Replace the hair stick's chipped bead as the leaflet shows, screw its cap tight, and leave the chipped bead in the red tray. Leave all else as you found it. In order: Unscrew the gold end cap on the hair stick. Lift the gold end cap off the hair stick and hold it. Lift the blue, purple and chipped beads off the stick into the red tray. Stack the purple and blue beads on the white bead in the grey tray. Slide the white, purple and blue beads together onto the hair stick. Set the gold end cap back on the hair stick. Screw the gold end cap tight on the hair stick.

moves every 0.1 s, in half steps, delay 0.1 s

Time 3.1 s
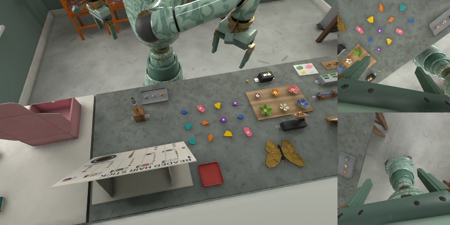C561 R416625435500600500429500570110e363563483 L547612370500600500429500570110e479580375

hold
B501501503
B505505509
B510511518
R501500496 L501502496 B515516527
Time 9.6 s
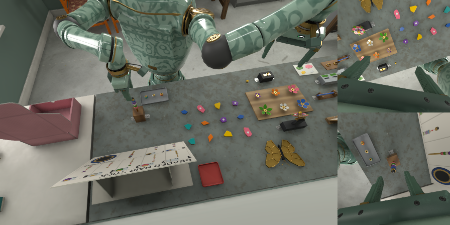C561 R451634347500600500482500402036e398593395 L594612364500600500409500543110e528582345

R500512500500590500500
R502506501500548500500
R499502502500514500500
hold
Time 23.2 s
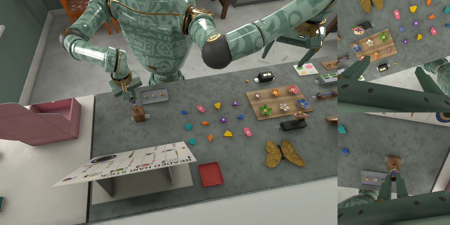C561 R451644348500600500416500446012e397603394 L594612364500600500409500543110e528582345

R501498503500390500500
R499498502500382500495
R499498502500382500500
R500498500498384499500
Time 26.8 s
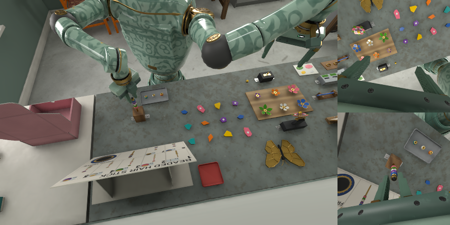C561 R451644348500600500578500563021e397589396 L594612364500600500409500543110e528582345

R499498502499616502500
R499498502500618500500
R500500500500618500500
R500500500500616500500
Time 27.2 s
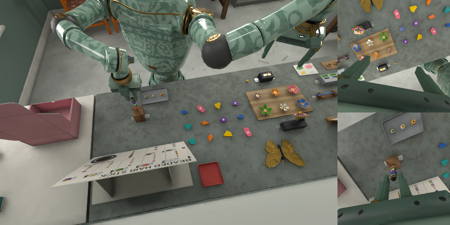C561 R451643348500600500599500490021e397590396 L594612364500600500409500543110e528582345

R501498503500616500500e500522494
R501498503502618501500
R500500500502618501500
R500500500500616500500
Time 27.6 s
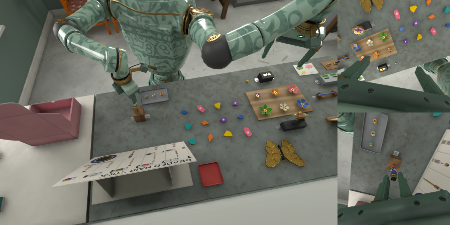C561 R451643348500600500545500411021e396595395 L594612364500600500409500543110e528582345

R499500502499616502500
R499500502502618501500
R500498500500618500500
R500498500500618500500
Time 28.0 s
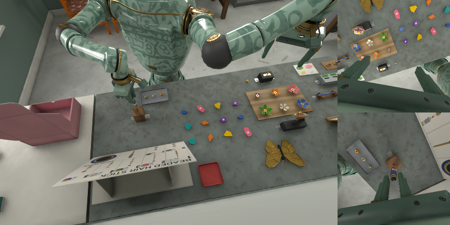C561 R451643348500600500459500409021e396599394 L594612364500600500409500543110e528582345

R501500503500616500500e504528495
R501500503502608501500
R499500502502568501500
R500498500500524500500
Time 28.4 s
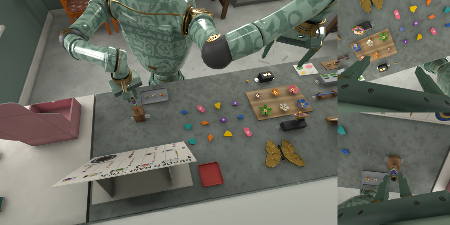C561 R451644348500600500408500460021e397604394 L594612364500600500409500543110e528582345

hold
hold
R499500502500448500486
R499500502500400500500
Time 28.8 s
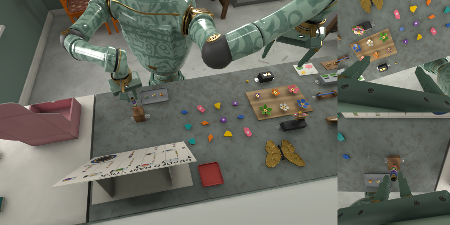C561 R451644348500600500410500457021e397604394 L594612364500600500409500543110e528582345

R499498502498384499500
R499498502498382499500
R500498500500382500500
R500498500500384500495
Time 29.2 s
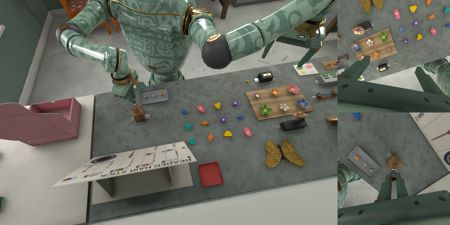C561 R451644348500600500487500401012e396597394 L594612364500600500409500543110e528582345

R499498502498384499500
R499498502498382499500
R500498500500382500500e501490503
R500498500500384500500
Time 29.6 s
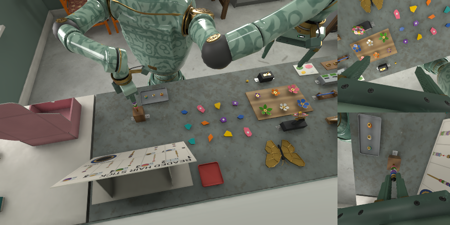C561 R451643348500600500569500427012e396594395 L594612364500600500409500543110e528582345

R499500502498384499500
R499500502498382499500
R500500500500382500500
R502500501500382500500
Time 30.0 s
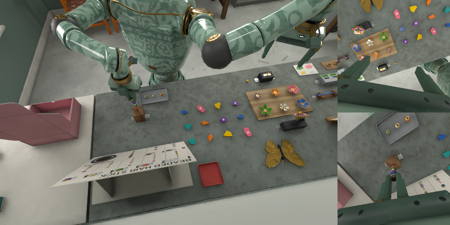C561 R451643348500600500600500496012e396591396 L594612364500600500409500543110e528582345

R500500500498382499500
R499500502498382499500
R499500502500384500500
R500500500500384500500
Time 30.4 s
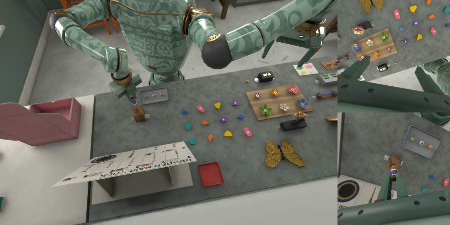C561 R451643348500600500557500582012e397587396 L594612364500600500409500543110e528582345

R500500500500384500500
R500500500500382500500
R500500500501382498500
R501500503501382498500
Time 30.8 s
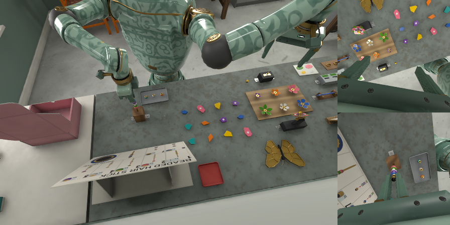C561 R451643348499600500483500598012e398585397 L594612364500600500409500543110e528582345

R501500503498382499500
R499500502498382499500
R500500500500384500500
R500500500500400500510
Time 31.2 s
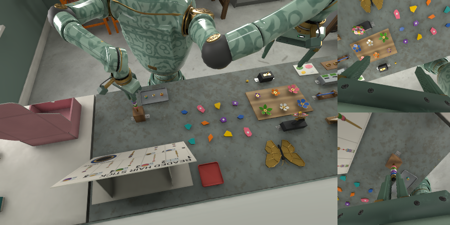C561 R451643348500600500408500538012e398583397 L594612364500600500409500543110e528582345

R500500500500482500509e498506499
R499500502500570500500
R499498502500610500500
R501498503500618500500
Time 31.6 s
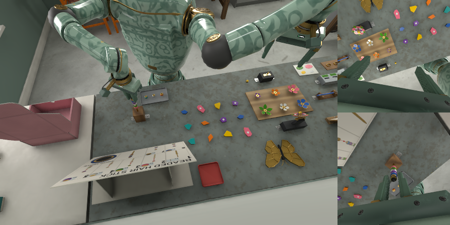C561 R451643348500600500416500554021e398584397 L594612364500600500409500543110e528582345

R500498500500620500500
R500500500500620500500
R500500500502618501500e497516497
R499498502502618501500
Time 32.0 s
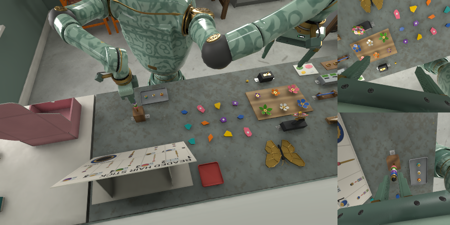C561 R451643348500600500490500600021e398585397 L594612364500600500409500543110e528582345

R499498502500618500500
R502498501499618502500
R502500501499618502500
R501500503500618500500
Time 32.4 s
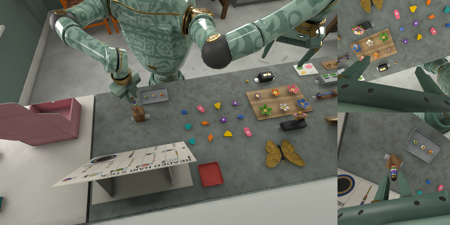C561 R451643348500600500579500561021e397588396 L594612364500600500409500543110e528582345

R499500502500618500500
R499498502500618500500
R500498500500618500500e497516497
R500500500502618501500
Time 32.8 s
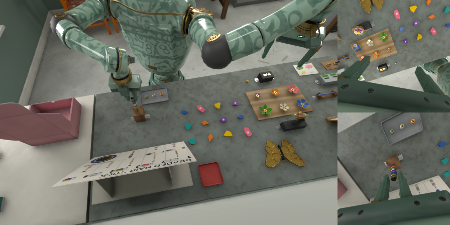C561 R451643348500600500597500477021e396591396 L594612364500600500409500543110e528582345

R499500502502618501500
R501498503499618502500
R499498502499618502500e500522496
R500498500500618500500
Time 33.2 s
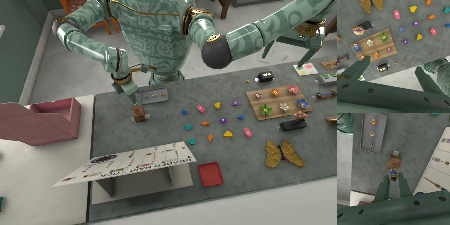C561 R451643348500600500542500409021e396595395 L594612364500600500410500543110e528582345

R500500500500618500500
R501500503502618501500
R501500503502618501500
R500500500500602500486
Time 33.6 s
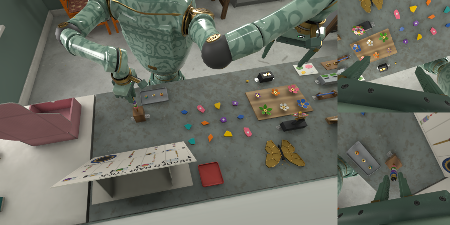C561 R451643348500600500455500411021e396599394 L594612364500600500409500543110e528582345

R500500500500518500500
R499498502500428500500
R499498502498388499500
R499500502498382499500
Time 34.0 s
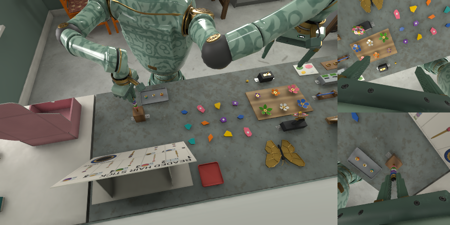C561 R451643348500600500483500402013e396597394 L594612364500600500409500543110e528582345

R499500502500382500500
R500500500500382500500e501488503
R500500500500382500500
R499500502500382500500
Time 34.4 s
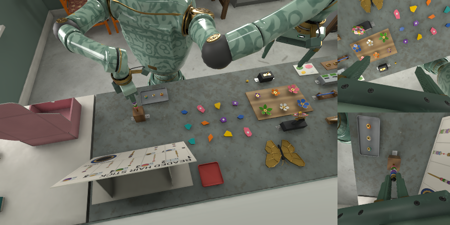C561 R451643348500600500566500425013e397593395 L594612364500600500409500543110e528582345

R499500502498382499500
R500500500498382499500
R500500500500382500500
R500500500500382500500
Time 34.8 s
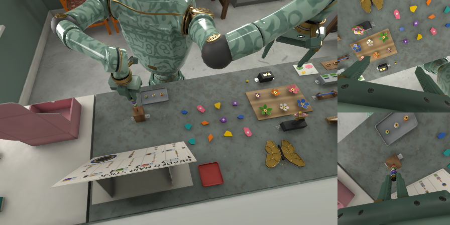C561 R451643348499600500600501505013e397589396 L594612364500600500409500543110e528582345

R500500500501382498500
R499500502501382498500
R500500500498382499500
R500500500498382499500e500498500
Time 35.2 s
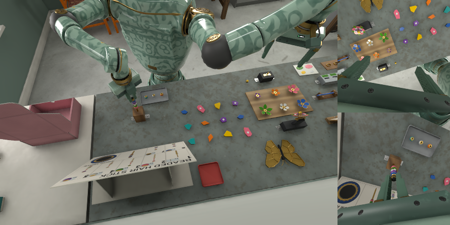C561 R451643348500600500567500574013e397587396 L594612364500600500409500543110e528582345

R502500501500380500500
R500500500501380498500
R499500502501382498500
R499500502500382500500
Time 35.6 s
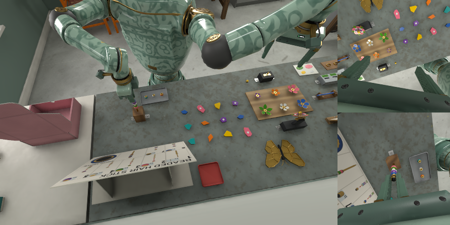C561 R451643348500600500473500596013e398585397 L594612364500600500409500543110e528582345

R502498501498382499500
R502496501500382500500
R499494502500382500500
R499490502500390500500
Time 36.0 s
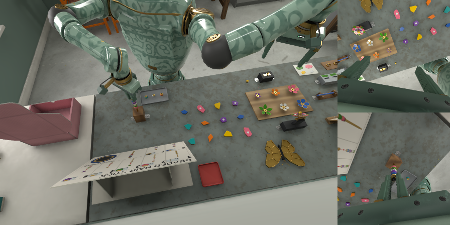C561 R451643348500600500408500538013e399583397 L594612364500600500409500543110e528582345

R500486500500432500500
R500484500
R499490502500496500500
hold
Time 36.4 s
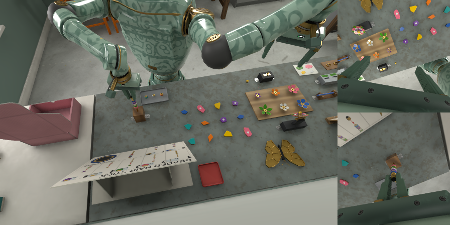C561 R451640348499600500400499509013e399581398 L594612364500600500409500543110e528582345

hold
R502498501
hold
L500498504501498498500
L498492512505492498500
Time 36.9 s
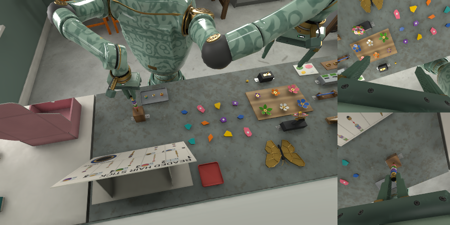C561 R451640348500600500400500509013e399581398 L594612364500600501409500542110e528582345

L495486524510484495500
L490480537515476493500
L487474546519468490500
L479466554522460487500e495526492
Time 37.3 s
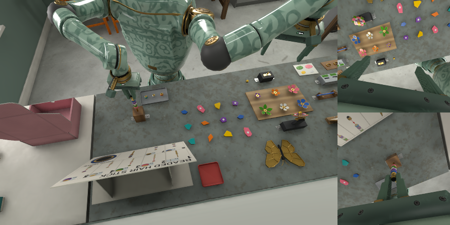C561 R451640348499600500400500509013e399581398 L593610369503600508405501532110e528583344

L468456561526452482500e497534490
L456450565528442478500e495538490
L442444568530434473500e493540491
L426440564530428466500e493546491
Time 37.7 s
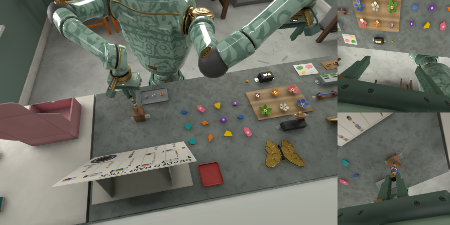C561 R451640348499600500400499509013e399581398 L584599383511594531401514491110e526592342

L410442557528422461500e493554491
L391446550524416454500e492556493
L373456541521412446500e489560496
L360472530517410438500e490568498
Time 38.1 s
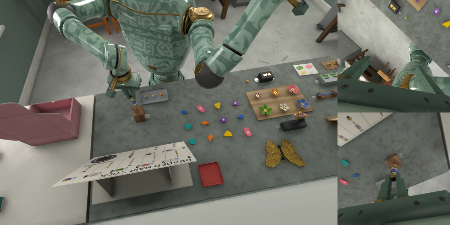C561 R451640348499600500400499509013e399581398 L563587395513582556433549444110e524604340

L349490519513408432500e496572500
L344510511511412427500e500576504
L349518498516432435500e514578508
L365506478535466464500e541566511
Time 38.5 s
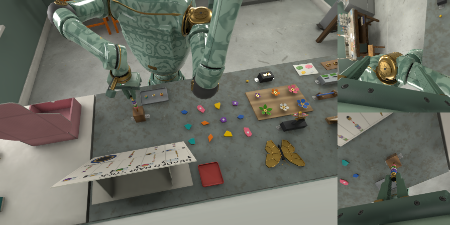C561 R451640348499600500400499509013e399581398 L530586398512569572509571430110e524621341

L390492462546492503500e563542509
L411492459539502532500e570512507
L421506472518504548500e567484504
L427530489489504551500e562458500
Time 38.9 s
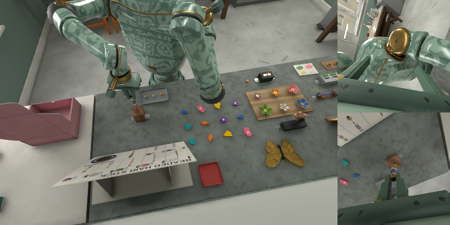C561 R451640348500600500400500509013e399581398 L509586391508547588513587452110e534626342

L437552497466508549500e562442500
L451564494454514549500e556432504
L465570485449522545500e554432510
L478572472446528539500e556436515
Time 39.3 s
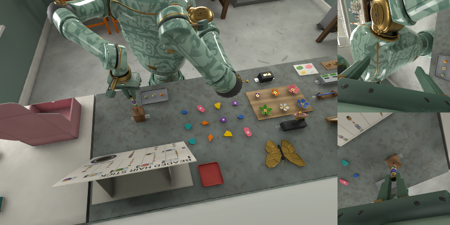C561 R451640348500600500400500509013e399581398 L494598388495567574474571434110e548611343

L490570460448534536500e559444520
L501564453450538530500e555452523
L512558451453540523500e552456526
L519552450457542518500e551464528
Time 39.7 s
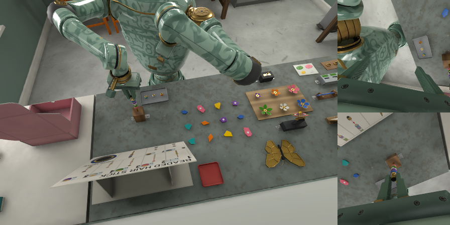C561 R451640348500600500400500509013e399581398 L493614379492589545442533426110e560601348

L525546452463542514500e549472529
L529542453467542509500e542476529
L532536456470542506500e541482528
L531530463473540503500e536488524
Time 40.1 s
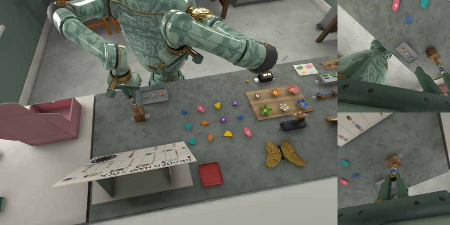C561 R451640348500600500400500509013e399581398 L499624368495597522418509443110e570596355

L530526466478538502500e530494527
L528522472483534500500e529494524
L526518478485530499500e521498519
L522514483485524499500e517498517
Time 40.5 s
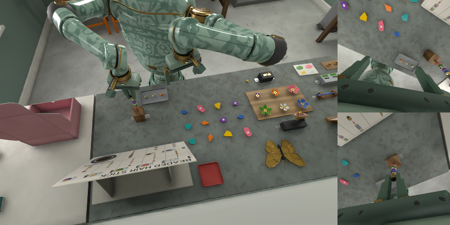C561 R451640348500600500400500509013e399581398 L505630361498600508406501467110e576595360

L516512485490520498500e518496515
L512508490493516497500
L511506494494512498500
hold
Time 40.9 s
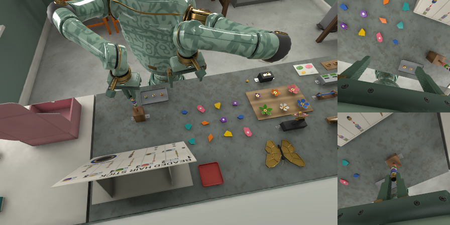C561 R451640348500600500400500509013e399581398 L508632358500600501402500480110e579594362

hold
hold
hold
L500500500
R484498509500504500500 L484502498500500500489
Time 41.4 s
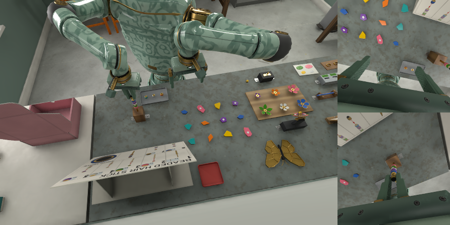C561 R451640348500600500400500509013e399581398 L509633358500600500401500483110e579594362

R455496521500508500500 L451504494
R430496531501512498500 L423506490500502500487
R417494539501514498500 L407508486
R413494542502514501500 L403510484497500501486
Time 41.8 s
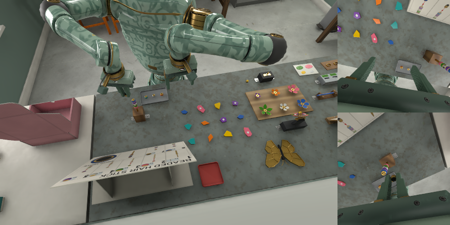C561 R440640353500600499401500515013e385579404 L497634356501600501401501484086e565592353

R413494542501514503500 L405510485
R413494542502514501500e426504549 L405510485499500502486
R411494541502512501500e428506554 L403508484
R411494543502512501500e437498557 L401510486499500502487
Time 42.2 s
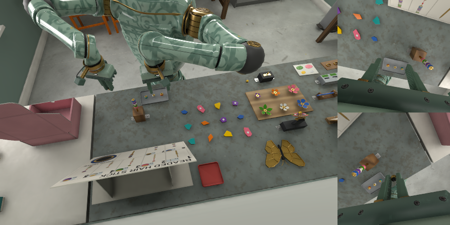C561 R421638362500600500403500526013e368579415 L476636352500600500401500483058e545590344

R413494542502514501500 L402510486
R420494540500514500500 L411508487497500501490
R431496534499514502500 L423508488
R453496523501510503500 L446504490499500502500
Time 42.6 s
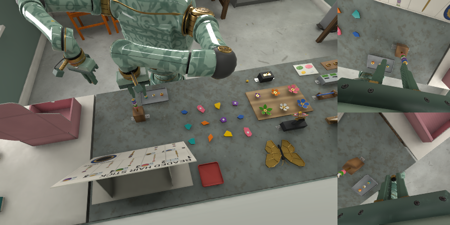C561 R403638371501600499406501535013e357579428 L456638349500600500401500483035e525590342

R481496510
L499500497
R502498501500500500500
R500500500
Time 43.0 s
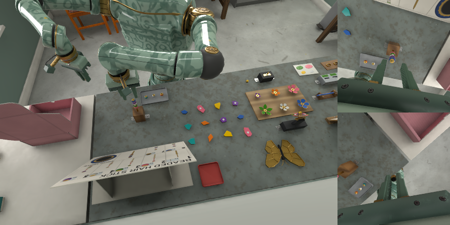C561 R399637372499600500408499538013e355579430 L451639348500600500401500483035e523590342

L501506503
L507520505
L509536504
L506548502
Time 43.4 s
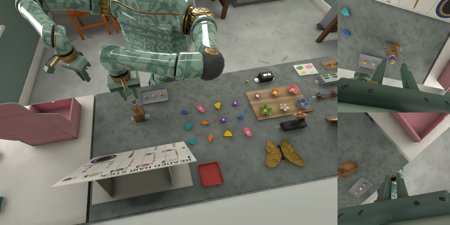C561 R398637372500600500408500538013e355579430 L452642348500600499401500483035e524593342

L502554501
L500550500
L499534502
L501514503
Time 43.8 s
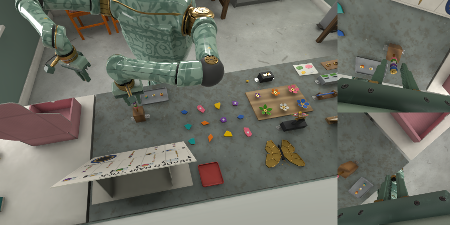C561 R398637372500600500408500538013e355579430 L452653348500600500401500483035e524599341

hold
L500500500
L500500500500500500474
hold
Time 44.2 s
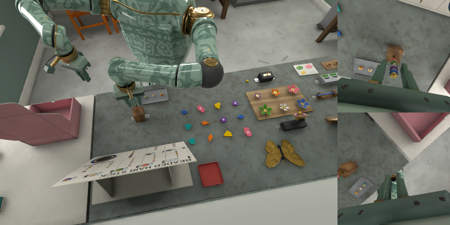C561 R398637372500600500408500538013e355579430 L452654348500600500401500483030e524599341

hold
hold
hold
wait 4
L501496503
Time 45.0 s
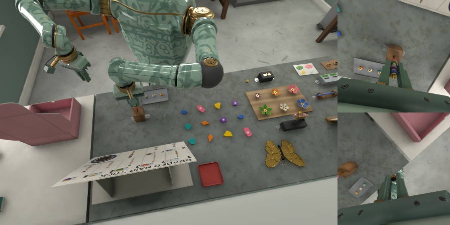C561 R398637372500600500408500538013e355579430 L452654348500600500401500483017e524599341

hold
hold
L500500500
L500496500
L500474500
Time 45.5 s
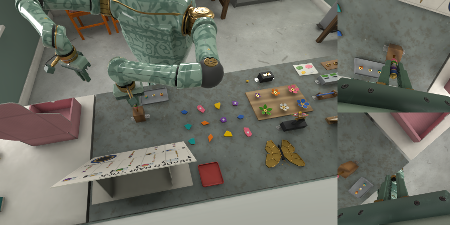C561 R398637372500600500408500538013e355579430 L452654348500600500401500483017e524599341

L499450502
L501434503
L508432501
L540448490500498500500
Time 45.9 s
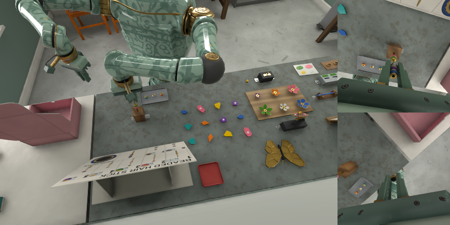C561 R398637372500600500408500538013e355579430 L452643348500600499401499483017e525591342

L574470479500494500500
L597492475500492500500
L604502474501494498500
L605506472501494498500
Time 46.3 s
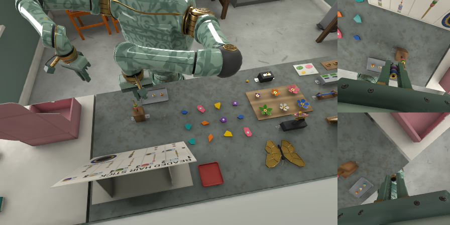C561 R399637372500600500408500538013e355579430 L469638344499600499402499479017e544590344

L605508472501494498500
L606508470501494498500
L606508470501492498500
L604510469499492497500
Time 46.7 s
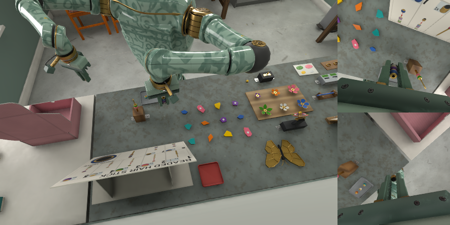C561 R398637372500600500408500538013e355579430 L492639337499600500403499475017e565593352

L603512466499494497500
L601514459500494500500
L597520454500494500500
L592526445499492497500
